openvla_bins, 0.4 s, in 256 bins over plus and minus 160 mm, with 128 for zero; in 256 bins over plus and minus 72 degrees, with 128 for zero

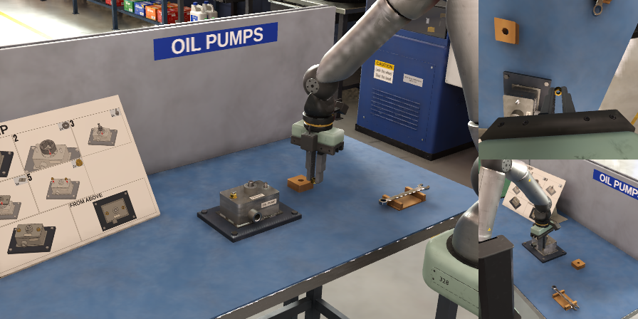R 173 38 1486, -1 92 40, 79 25 -56, 12. Base. Camera 734, 1 -92 -39

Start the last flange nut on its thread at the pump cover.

86 115 138 129 55 96 0 128 128 128
